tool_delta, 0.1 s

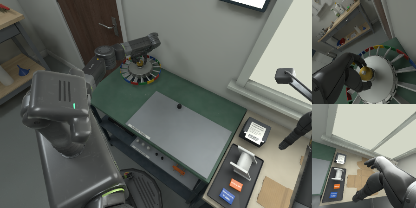R 347 403 202, 0 100 0, 87 0 50, 96, tips 15 -12 123, 21 106 124, 4 106 125, -13 107 122, -28 104 102. L -119 814 956, 0 100 0, 95 0 -32, 49, tips 15 -15 124, 23 -78 125, 6 -79 126, -10 -40 66, -21 -39 59. Base. Camera 943, -1 80 59, 100 1 0

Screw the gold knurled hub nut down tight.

R500499500500500500500 L499500501500500487492t500496500i500505500m501505500r500500500l500500500 B500500500
